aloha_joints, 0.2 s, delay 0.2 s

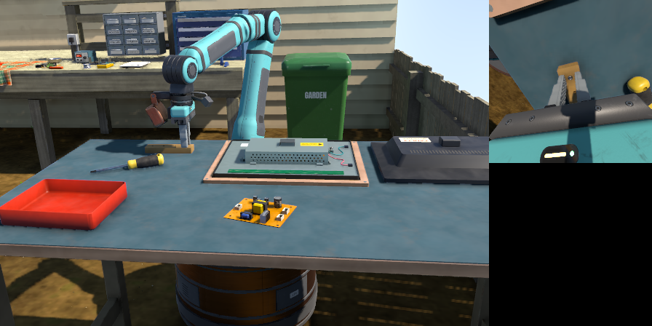R joints 22 -26 130 0 76 69, 357 -123 880, 0 -1 -100, 100 -2 0, 18. Base. Camera 1706 240 1296, -93 -12 -33, -12 99 -4
[0.389, -0.458, 2.275, -0.006, 1.325, 1.201, 0.16, 0.000, 0.000, 0.000]

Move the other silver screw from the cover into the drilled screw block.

[0.387, -0.463, 2.251, -0.006, 1.354, 1.198, 0.17, 0.000, 0.000, 0.000]
